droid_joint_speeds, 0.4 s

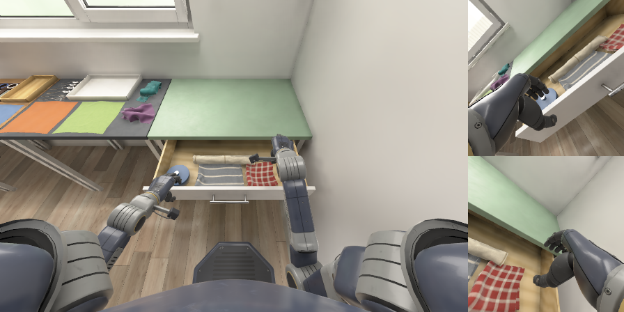R joints -52 4 42 115 -20 -64 17, 503 -167 898, 34 -5 -94, 93 -14 34, 69, tips 15 5 124, 21 89 125, 4 89 125, -13 89 121, -28 90 109. L joints -50 -46 41 124 17 -36 15, 365 239 823, 24 -4 -97, -96 14 -24, 51, tips 15 -14 124, 21 -79 125, 4 -80 125, -12 -80 121, -27 -82 110. Torso joints 574. Base. Head 0 54. Camera 104 1 1425, 58 0 -81, 0 -100 0

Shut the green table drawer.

[0.00, 0.00, 0.00, 0.00, 0.00, 0.00, 0.00, 0.28, 0.000, 0.000, 0.000, 0.000, 0.000, 0.000, 0.000, 0.000, 0.000, 0.000, 0.000, 0.000, 0.000, 0.000, 0.000, 0.74, -0.12, -0.75, 0.05, -0.59, 0.47, 0.11, 0.38, 0.000, 0.010, 0.000, 0.000, -0.010, 0.000, 0.000, -0.010, 0.000, 0.000, -0.012, 0.000, 0.000, -0.013, 0.000, 0.000, 0.000, 0.000, 0.000, 0.00, 0.00]
